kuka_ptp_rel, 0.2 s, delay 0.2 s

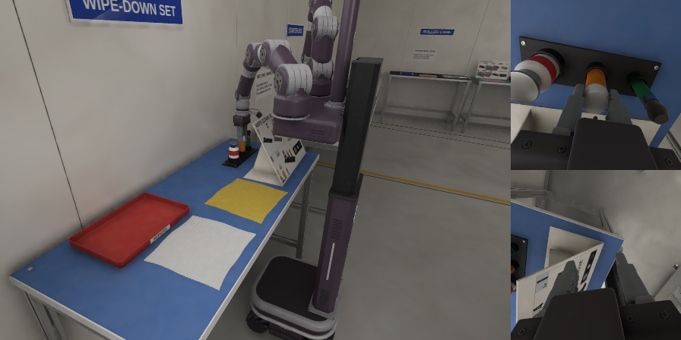R joints 64 -3 39 121 0 22 -3, 171 -416 273, 0 0 -100, -87 -50 0, 53. L joints -44 63 19 60 0 37 45, 418 -160 106, 1 0 -100, 0 -100 0, 33. Torso joints 894. Base. Camera -215 1098 608, 36 -82 -44, -91 -41 2

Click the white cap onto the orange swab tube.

R: PTP_REL {A1 0.04, A2 0.04, A3 -0.04, A4 -0.06, A5 0.02, A6 0.08, A7 -0.07}
L: PTP_REL {A1 -0.03, A2 0.04, A3 -0.01, A4 -0.04, A5 -0.03, A6 0.02, A7 0.05}
L: GRIP(22.4)
